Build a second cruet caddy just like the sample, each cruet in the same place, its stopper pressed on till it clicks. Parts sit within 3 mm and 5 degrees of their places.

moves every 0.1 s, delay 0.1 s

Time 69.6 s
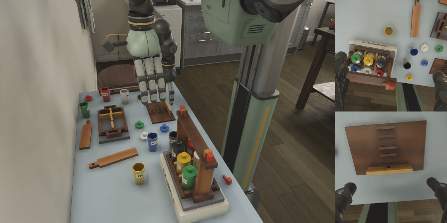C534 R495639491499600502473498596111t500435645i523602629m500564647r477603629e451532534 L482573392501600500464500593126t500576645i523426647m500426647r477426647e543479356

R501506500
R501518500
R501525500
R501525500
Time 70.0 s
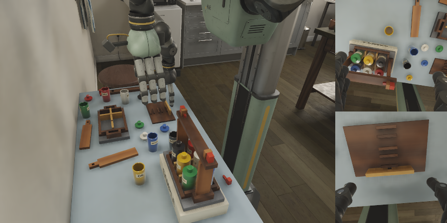C534 R495646491499600502473497596111t500435645i523602629m500564647r477603629e452537534 L482573392500600500464500593126t500576645i523426647m500426647r477426647e543479356

R501521501t500505500m500497500
R501515501t500507500m500494500
R501508501t500508500m500491500
R501503501t500508500m500490500
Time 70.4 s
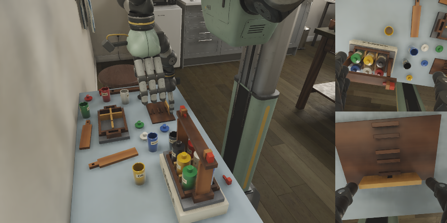C534 R495653491499600502473497596102t500440645i523602629m500560647r477603629e453542534 L482573392501600500464500593126t500576645i523426647m500426647r477426647e543479356

Rt500503501i500499501m500492501r500498502
Rt500512502i500495504m500478501r500495504
Rt500523501i500494505m500464498r500494505
Rt500526500i500494505m500464497r500494505
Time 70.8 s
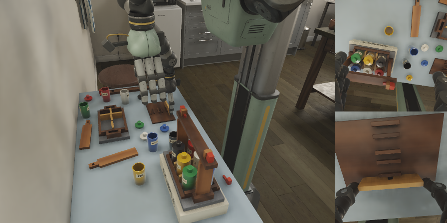C534 R495653491499600502473498596094t500442646i523600631m500553647r477600631e453542534 L482573392500600500464500593126t500576645i523426647m500426647r477426647e543479356

Rt500529498i500494505m500462495r500494505
Ri500493505r500494505
Ri500493505r500493505
R501500500i500493504m500461495r500493504
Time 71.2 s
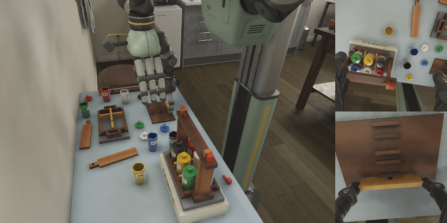C534 R495653491499600502473498596092t500444645i523592637m500554647r477593637e453542534 L482573392501600500464500593126t500576645i523426647m500426647r477426647e543479356

Ri500493504r500494504
Rt500526499i500493504r500494504
R500500501i500493504m500461495r500494503
Rt500525499i500493503m500462495r500497502
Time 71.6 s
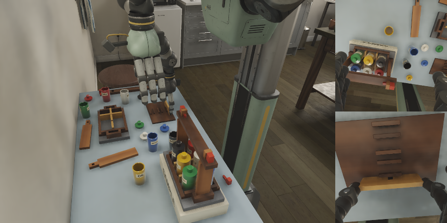C534 R495653490499600502473498596092t500444645i523584642m500554647r477586642e453542534 L482573392501600500464500593126t500576645i523426647m500426647r477426647e543479356

R501499501t500524499m500463496r500499500
R501492501i500497501m500464496r500498501
R498484500500501500500m500463496r500499500
R487478493500508500500t500526499m500461495r500498501
